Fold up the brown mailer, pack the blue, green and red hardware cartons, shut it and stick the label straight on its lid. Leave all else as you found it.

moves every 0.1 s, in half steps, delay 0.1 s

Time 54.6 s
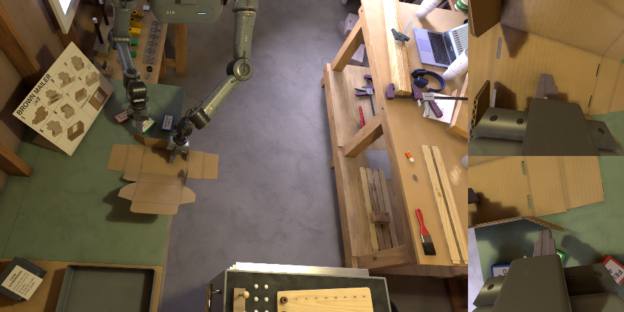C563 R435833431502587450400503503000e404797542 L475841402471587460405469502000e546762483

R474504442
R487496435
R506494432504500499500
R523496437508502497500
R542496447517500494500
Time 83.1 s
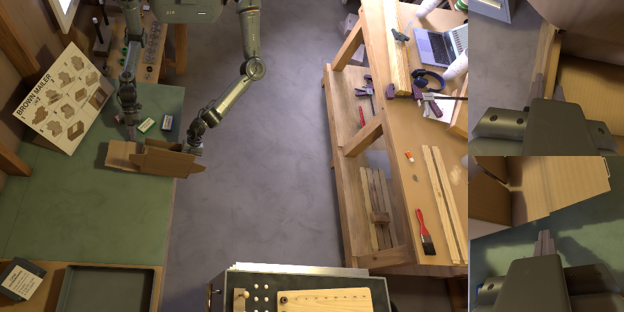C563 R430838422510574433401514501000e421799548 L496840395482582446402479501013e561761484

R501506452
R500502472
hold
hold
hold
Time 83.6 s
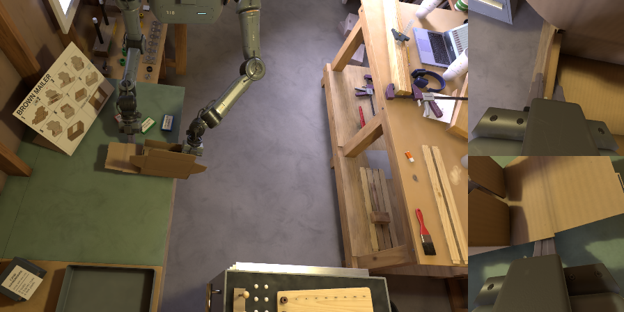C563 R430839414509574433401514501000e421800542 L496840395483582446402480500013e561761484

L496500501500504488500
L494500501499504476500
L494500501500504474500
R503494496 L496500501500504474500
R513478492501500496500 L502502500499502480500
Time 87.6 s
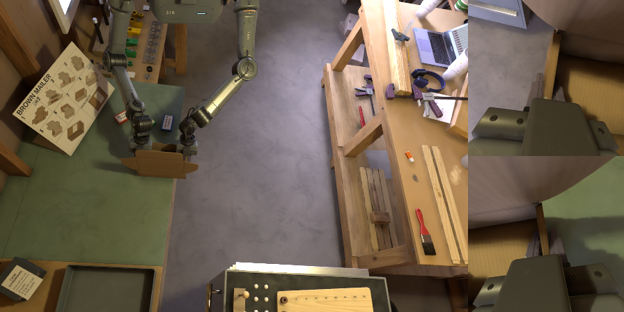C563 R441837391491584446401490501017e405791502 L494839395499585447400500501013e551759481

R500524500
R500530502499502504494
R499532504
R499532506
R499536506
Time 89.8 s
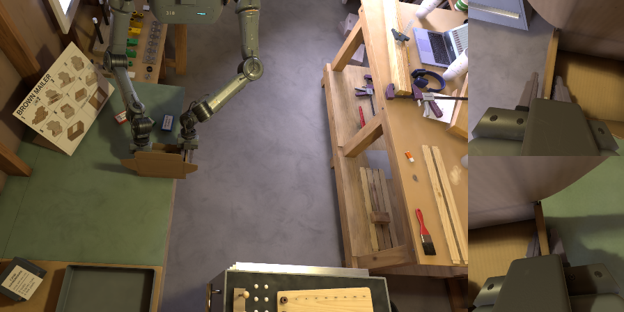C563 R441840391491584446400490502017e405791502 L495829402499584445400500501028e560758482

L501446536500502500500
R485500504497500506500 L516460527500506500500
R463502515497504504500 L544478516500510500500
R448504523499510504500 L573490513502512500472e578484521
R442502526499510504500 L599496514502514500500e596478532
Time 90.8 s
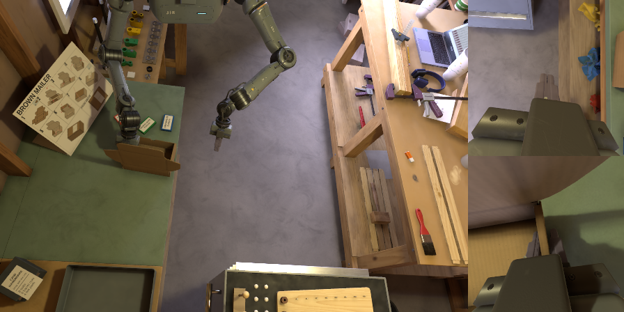C563 R423839399484584448401490513022e397792511 L534826414489584447402500520000e598753501

L559538515500506500500
L535526507500504500500e519494519
L514512502
hold
hold
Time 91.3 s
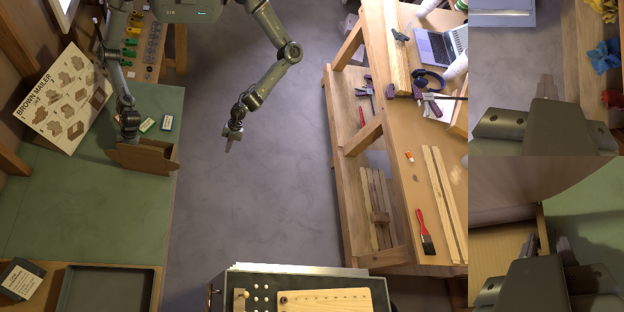C563 R423839399483583448402488513034e396791511 L542832416487584447403500524000e603752505

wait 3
R500500498 L500498498
L501498494
R500500498
hold
hold
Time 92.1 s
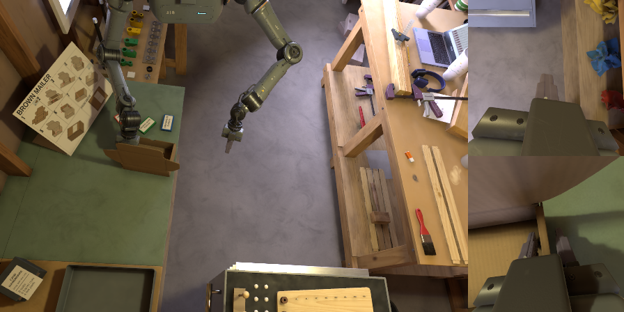C563 R423839399482583448402487513034e396791511 L543832415488584447403500523000e603752505

hold
R500492500e496492499 L500492500e502492500
R500478500e496476499 L500478500e502478500
R498462498e500464500 L500464500e502464502
R500452498e500460500 L500454500e502458502
R500452500e500460500 L500450500e502458500
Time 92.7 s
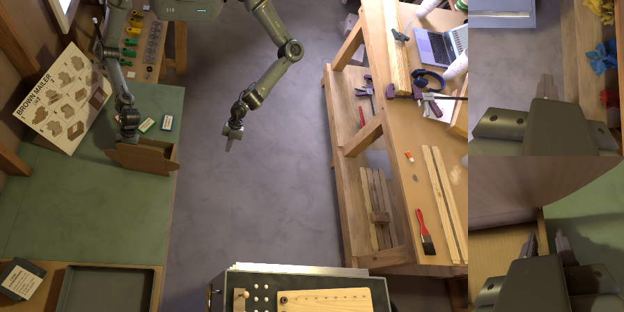C563 R423833399482583447402488513034e396785510 L543826415487584447403500523000e603745505

R500458500e500460500 L500456500e502458500
R500460500e500460500 L500460500e500460500
R500466500e500460500 L500466500e500462500
R500478500e500464500 L500480500e498468500
L500494500
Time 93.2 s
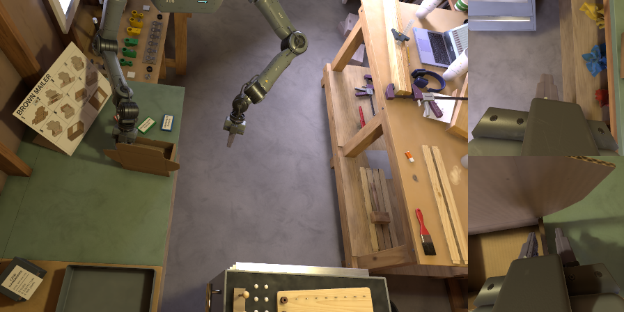C563 R423821399482583447402488513034e396774510 L543814415488584447403500523000e603735505

hold
hold
hold
hold
R510494528500502498540
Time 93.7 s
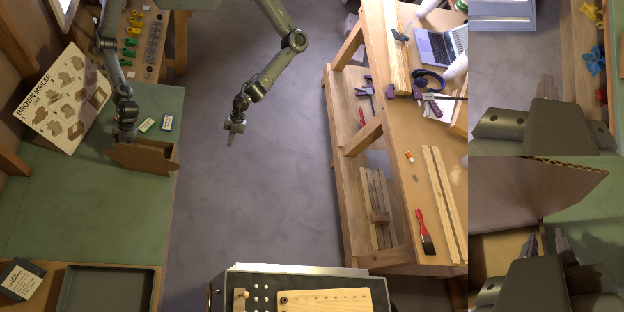C563 R423821399482583447402488513034e396773510 L543814415488584447403500523000e603734505

R524490558500504498540
R547492578501512496540
R569492585501520492540
R585494583503524492540
R591498582503524492528
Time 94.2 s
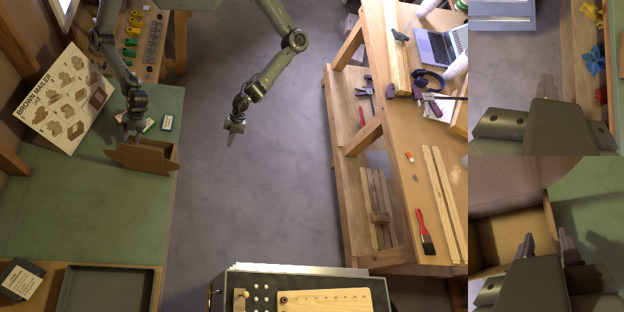C563 R435819417481584450403492524059e389772513 L543814415488584447403500523000e603734505

R589504584503524492500
R584510589503524492500
R580514586503524492500
R576518578503522492500
R560518559503518492500
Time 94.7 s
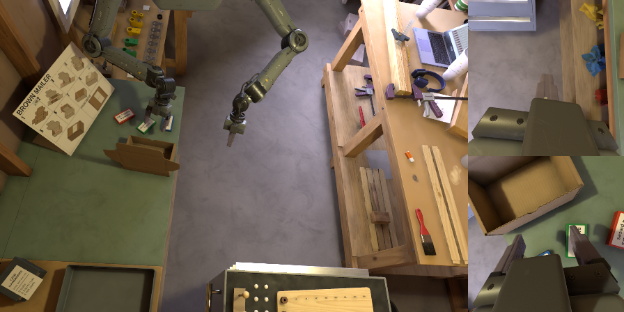C563 R459821440476587457411498545080e392768499 L543814415488584447403500523000e603734505

R540514542503512494500
R521506521
R507502507500502500500
hold
hold
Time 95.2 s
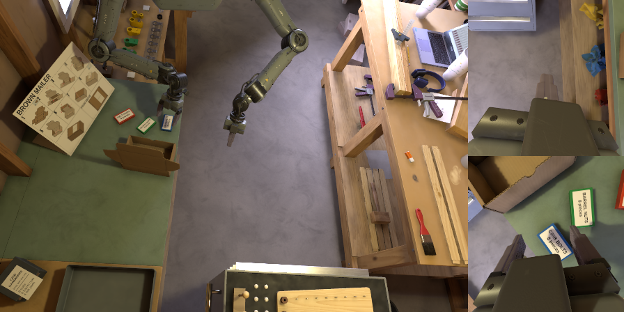C563 R467823448476588459415500552080e396768497 L543814415488584447403500523000e603734505

B500500499
B500496490
B499488474
B498480457
B498474445
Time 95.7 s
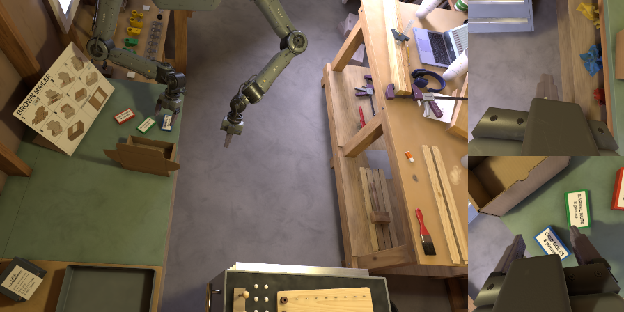C563 R458823448474588461418500557080e387768504 L532814412485584448404500529000e594734496

R496500499 B498471439
B497472438
B497475444
B498479455
B499486471
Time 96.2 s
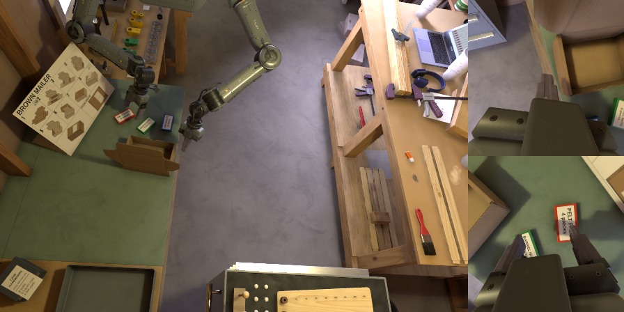C563 R419823457466588468432500573080e364768525 L483814405473584453413500549000e564734473

B500495488
hold
hold
hold
hold
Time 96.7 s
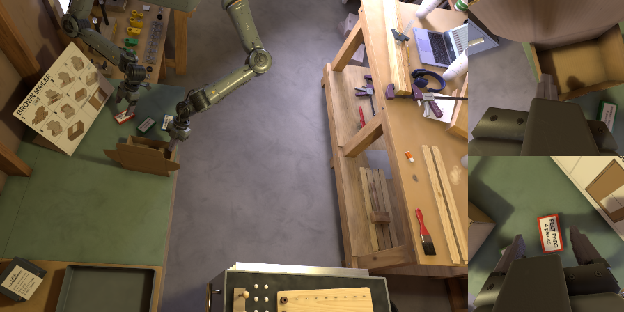C563 R414823458465588469435500576080e362768527 L477814404472584454415500552000e561734471

hold
hold
hold
R496524501
R493550503
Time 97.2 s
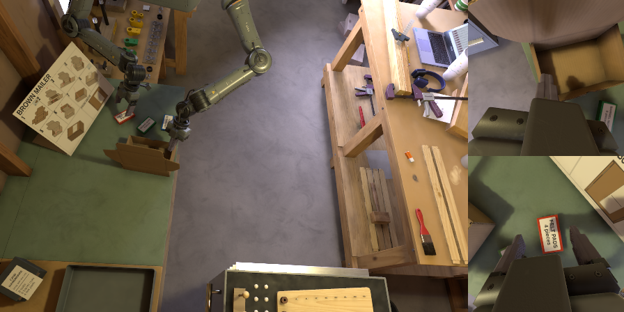C563 R414824458464588469435500576080e363769528 L476814404472584454415500552000e561734471

R495560505
R497558504
R500550500
R500538500
R500522500
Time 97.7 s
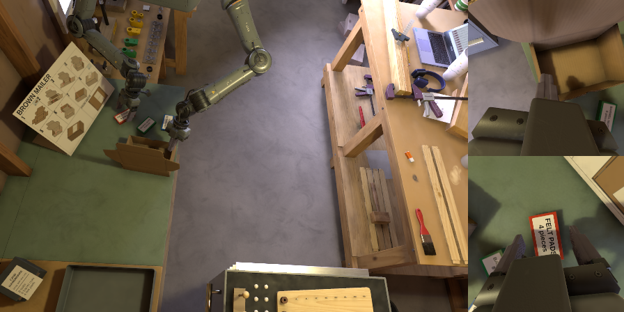C563 R413839459464588469435500576080e367772533 L476814404472584454415500552000e561734471

hold
R500500500
R500500500500500500460
R500500500500500500460
R500500500500500500460
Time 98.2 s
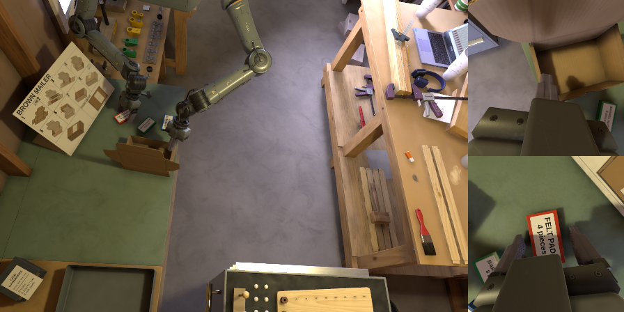C563 R413841459464588469435500576073e368772533 L476814404472584454415500552000e561734471

R500500500500500500460
R500500500500500500460
R500500500500500500490
R500500500500500500490
R500500500500500500490
R500500500500500500490
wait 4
R500474500
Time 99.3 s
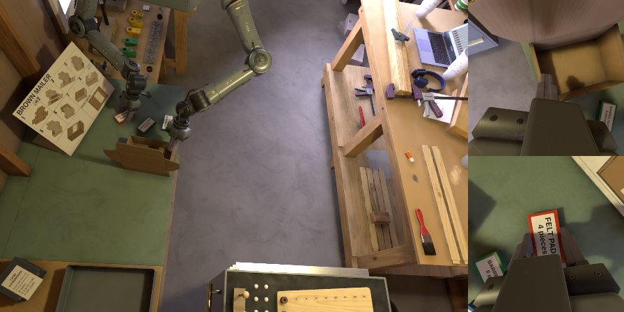C563 R413841459464588469435500576050e368772533 L476814404472584454415500552000e561734471

R500446500
R498422498502498500500
R505410493502492500500
R531426466500472500500
R558452436500452500500
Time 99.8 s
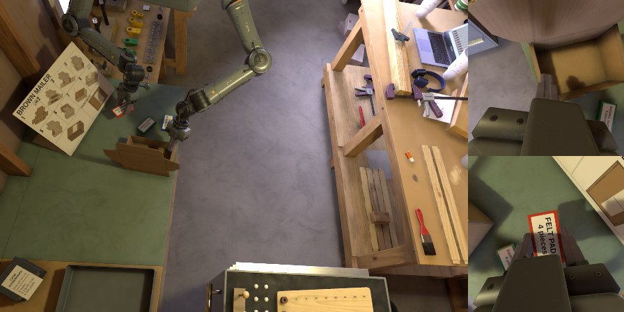C563 R415821456468588466427500569050e363769528 L476814404472584454415500552000e561734471

R577470416500448500500
R581480405500454500500
R578486396498456500500
R572492393498456500500
R562498390498464500500
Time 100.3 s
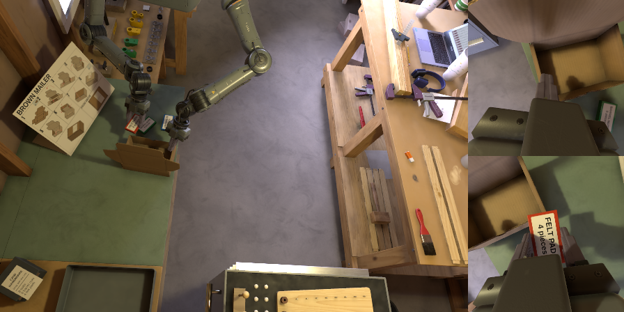C563 R436816429485588456405499530050e385774522 L476814404472584454415500552000e561734471

R552502390498472498500
R538508402500480498500
R525518423500486500500
R514540447498492500500
R507558465
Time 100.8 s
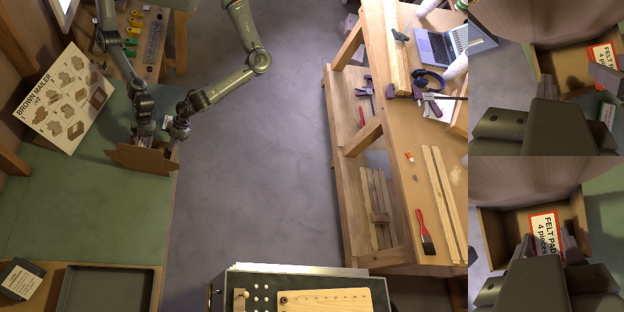C563 R445821405494588454401500513050e403767509 L476814404472584454415500552000e561734471

R503562482
R499556494
R498554500
R498550502
R500538502
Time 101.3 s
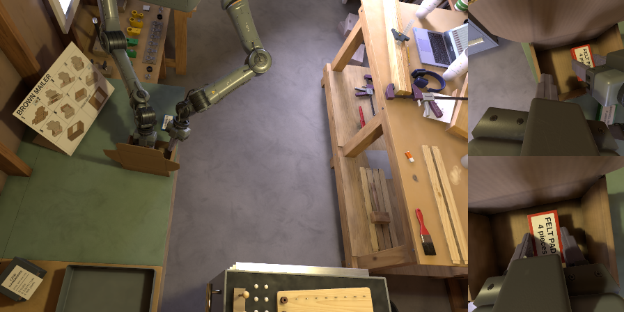C563 R446837403494588453401500513050e408765506 L476814404472584454415500552000e561734471

R500526500500500500518
R498514500
hold
hold
hold
hold
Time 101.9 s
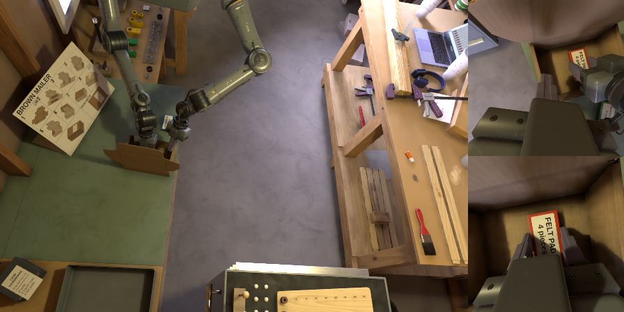C563 R446840403494588453401500513050e409764506 L476814404472584454415500552000e561734471

hold
hold
hold
hold
R502466500
R502432502
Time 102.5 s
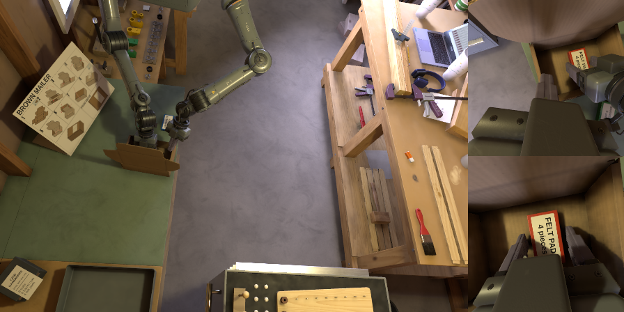C563 R446839403494588453401500513068e408765506 L476814404472584454415500552000e561734471

R501416508
R499416518502502500512
R497438538504512501500
R493468562504522499500
R488488595507530497500
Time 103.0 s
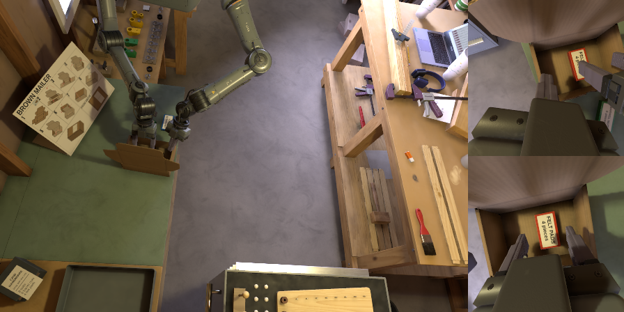C563 R446819409492589455402500518069e401770512 L476814404472584454415500552000e561734471

R483498621510536497500
R481514629510540497500
R484524621510540497500
R488528597508532497500
R491524565506522499500
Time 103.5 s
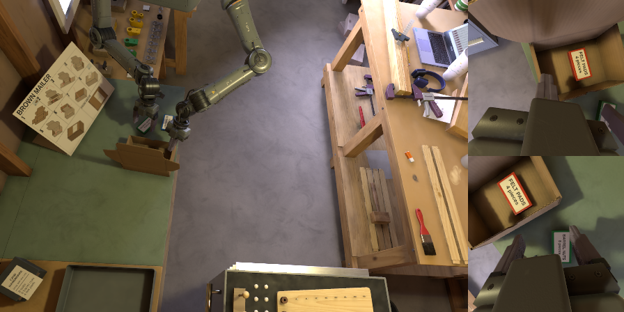C563 R442821441482592467413501550080e388774523 L476814404472584454415500552000e561734471

R495516534504512501500
R499506510
R500502500502502500500
hold
R500504500
